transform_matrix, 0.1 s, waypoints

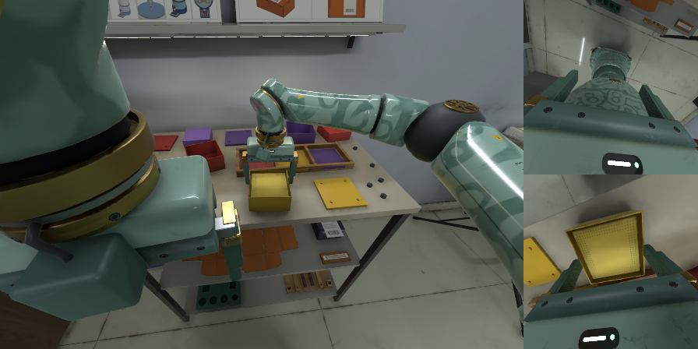R 571 -124 70, -1 0 -100, 20 98 0, 110. L 281 51 227, 0 0 -100, 0 -100 0, 110. Base. Head -13 40. Camera 196 -19 416, 74 -17 -65, -22 -98 0
right matrix: -0.979 0.203 -0.009 0.571 0.203 0.979 0.001 -0.124 0.009 -0.001 -1.000 0.070; gripper: 0.110
left matrix: 1.000 0.001 -0.001 0.281 0.001 -1.000 0.000 0.051 -0.001 0.000 -1.000 0.227; gripper: 0.110
base: 0.000 0.000 0.000
head: -0.221 0.702

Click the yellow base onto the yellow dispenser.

right matrix: -0.979 0.204 -0.008 0.571 0.204 0.979 0.001 -0.124 0.008 -0.001 -1.000 0.080
left matrix: 1.000 0.001 0.000 0.281 0.001 -1.000 0.000 0.051 0.000 0.000 -1.000 0.227
